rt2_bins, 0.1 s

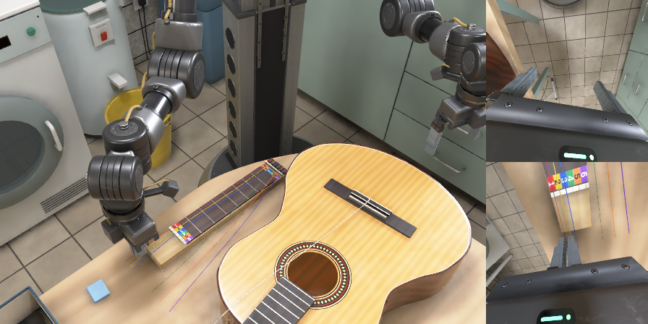R 456 -546 795, 0 0 -100, 95 31 0, 5. L 506 154 838, 0 0 -100, 0 100 0, 110. Base. Camera 1002 -568 1589, -62 28 -74, 41 91 -1

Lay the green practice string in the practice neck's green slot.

0 131 129 131 128 128 129 234 128 128 128 128 128 128 0 128 128 128
